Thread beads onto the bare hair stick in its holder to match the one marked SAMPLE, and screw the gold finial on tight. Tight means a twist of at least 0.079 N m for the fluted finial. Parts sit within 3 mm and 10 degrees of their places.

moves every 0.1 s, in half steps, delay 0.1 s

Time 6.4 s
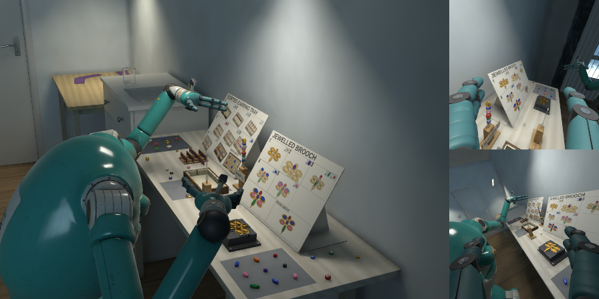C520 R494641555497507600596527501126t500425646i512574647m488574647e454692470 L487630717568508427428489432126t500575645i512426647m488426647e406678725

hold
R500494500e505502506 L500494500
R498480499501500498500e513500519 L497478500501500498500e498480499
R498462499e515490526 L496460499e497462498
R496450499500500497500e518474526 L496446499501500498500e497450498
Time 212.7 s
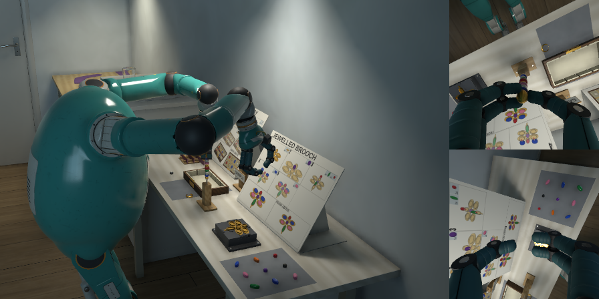C520 R530648604532595506431527434022t500480630i512519631m488519630e484596530 L486666678500600500526500597005t500512629i512489630m488492630e449613743

L502500499500608500500t500493496i500507497m500504498
L500500500500602500500
L500500500499564498500
hold
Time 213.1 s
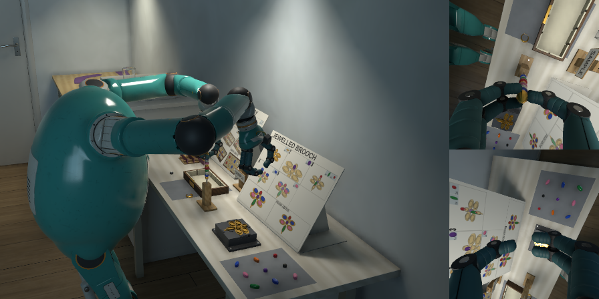C520 R530648604532595506430527434022t500480630i512519631m488519630e484596530 L486666678500600500581500558005t500512629i512489630m488492630e449614743

L500500500500504500500
Lm500505497
Lt500491495i500509496m500506497
L500500500500506500500t500490494i500510495m500507496
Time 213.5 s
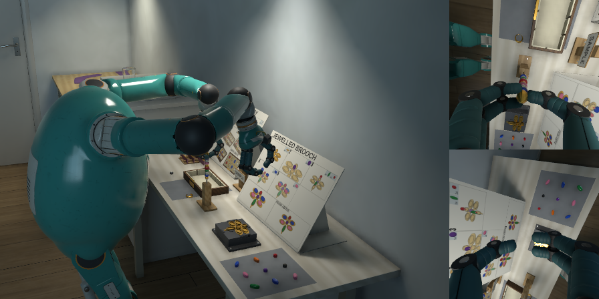C520 R530648604532595506431527434022t500480630i512519631m488519630e484596530 L486666678500600500587500549005t500512629i512489630m488492630e449614743

L500500500500544500500
L500500500499586498500t500491495m500506497
L499500498499604498500t500493496i500508497m500504498
L499500498500608500500
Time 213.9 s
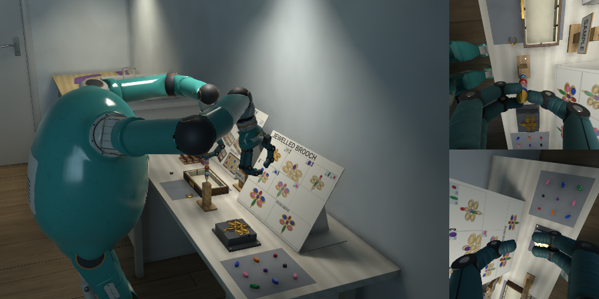C520 R530648604532595506431527434022t500480630i512519631m488519630e484596530 L486666678500600500600500509004t500511629i512489630m488492630e449614743

L500500500500608500500
L500500500500602500500i500508496
L500500500499564498500
hold
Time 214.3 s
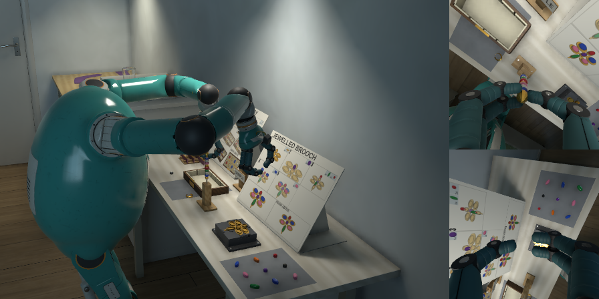C520 R530648604532595506431527434022t500480630i512519631m488519630e484596530 L486666678500600500583501444004t500512629i512489631m488492630e449614742

hold
L501500502500500500500t500492496i500508496m500505497
L501500502500508500500t500490494i500510495m500506496
L501500502500546500500t500489493i500511494m500507495
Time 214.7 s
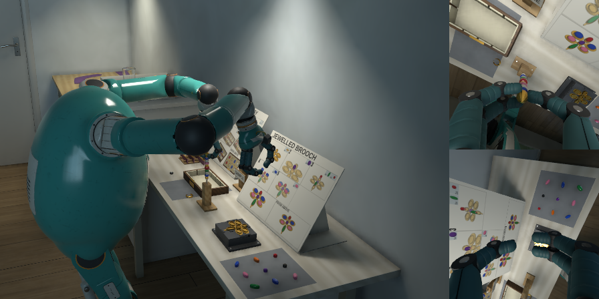C520 R530648604532595506431527434022t500480630i512519631m488519630e484596530 L486666678500600500576500435004t500512629i512489631m488492630e449615743

L500500500500586500500m500507496
L500500500500604500500
L500500500500608500500t500490494
L501500502500608500500
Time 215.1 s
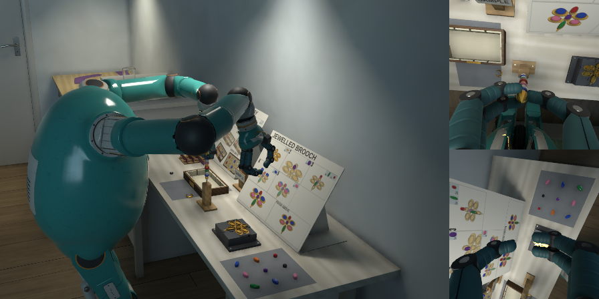C520 R530648604532595506431527434022t500480630i512519631m488519630e484596530 L486666678500600500523500403004t500511629i512489631m488492630e449615742

L501500502498602501500
L503500500498564501500
hold
hold
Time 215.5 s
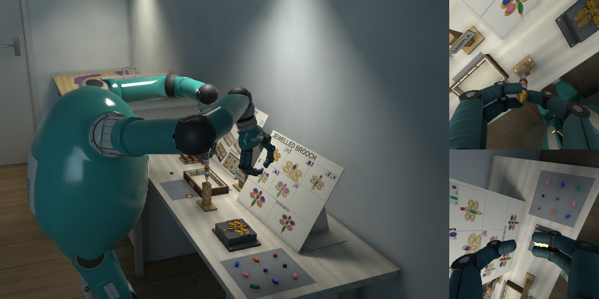C520 R530648604532595506431527434022t500480630i512519631m488519630e484596530 L485666678500600500467500406003t500511629i512490630m488493630e449615743

L503500500500500500500
L503500500500508500500
L503500500500544500500
L503500500500584500500
